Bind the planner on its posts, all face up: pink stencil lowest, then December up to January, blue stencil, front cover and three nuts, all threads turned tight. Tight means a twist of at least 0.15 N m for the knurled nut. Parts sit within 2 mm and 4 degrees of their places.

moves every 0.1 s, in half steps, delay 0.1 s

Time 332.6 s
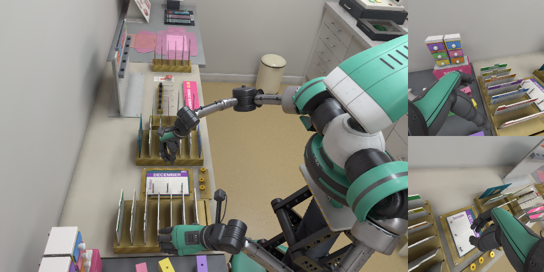C541 R490717461509596474432525569013t515533624i524561625m506561626r490540566l479540559e560681520 L505707383492583555599500515096t515512623i521394624m504394625r487393622l472396602e605711342

R514500394510466514500e476500450
R514498394510466514500e478500447
R514500394510466514500
R512500395510466514500
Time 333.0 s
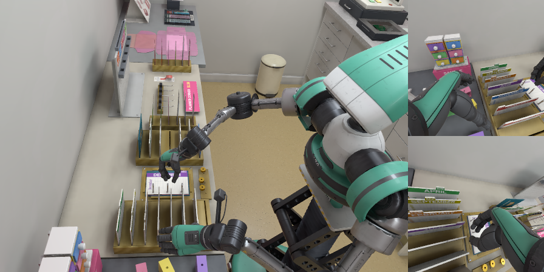C541 R493717435503599484413511548013t515533624i524561625m506561626r490540566l479540559e554681506 L505707383492583555599500515096t515512623i521394624m504394625r487393622l472396602e605711342

R512500406510466514500
R511498427510466514500
R507500453510466514500
R504500478510466514500e498490510
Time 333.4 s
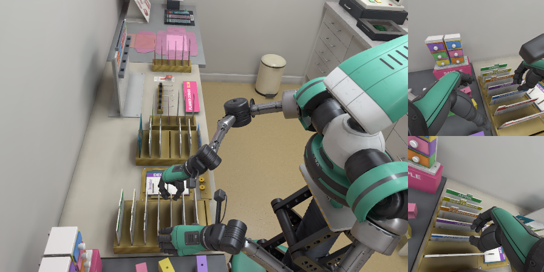C541 R495717419496600493403498524013t515533624i524561625m506561626r490540566l479540559e552681497 L505707383491583555599500515096t515512623i521394624m504394625r487393622l472396602e605711342

R505502493510466514500
R502506501510466514500
R502512501508470512500
R502516501505478508500
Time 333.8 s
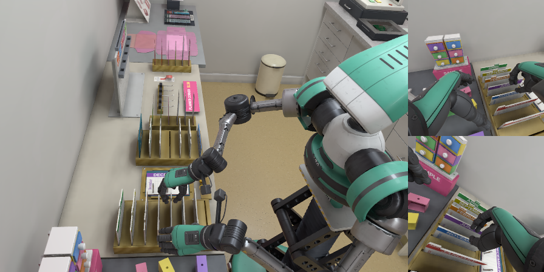C541 R495718418487599498401487498013t515533624i524561625m506561626r490540566l479540559e552680502 L505707383492583555599500515096t515512623i521394624m504394625r487393622l472396602e605711342

R503514499502488505500
R502508501502496501500
hold
R500498500500500500500
